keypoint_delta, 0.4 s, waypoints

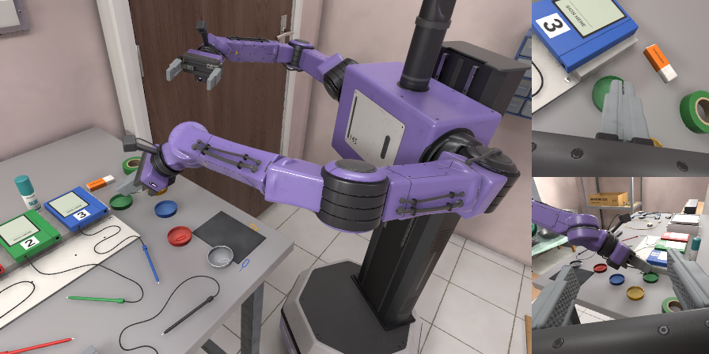R -175 321 840, -19 7 -98, -98 -12 18, 94. L -290 487 600, -78 62 9, -4 -19 98, 0. Camera 534, 3 59 81, 100 -5 0

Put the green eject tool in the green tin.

R500500500501500500501500500 L483513487502492523498491532
